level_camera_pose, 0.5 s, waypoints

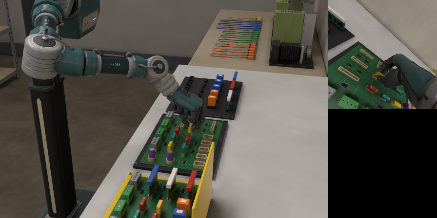R 85 635 1184, 6 100 1, 98 -5 -17, 3, tips 16 37 124, 24 56 125, 5 54 125, -10 43 56, -22 42 51. Base. Camera 697, 0 44 90, 100 0 0
R521659546506600501598495483003t500500500i500500500m500500500r500500500l500500500 B500500500

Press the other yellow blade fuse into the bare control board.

R521661546506600502598494483000t501521492i497489495m500489495r499500501
